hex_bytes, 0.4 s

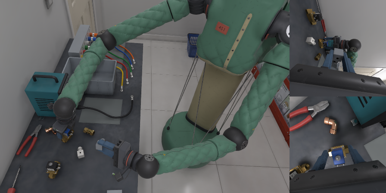R -330 887 549, -23 97 9, 34 0 94, 64. L -125 774 415, -90 8 42, 4 -96 27, 27. Camera 940, 5 74 67, 100 -7 0

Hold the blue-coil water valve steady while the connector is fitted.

7F37F87FC8018007FDC898018017F3801803800FFB
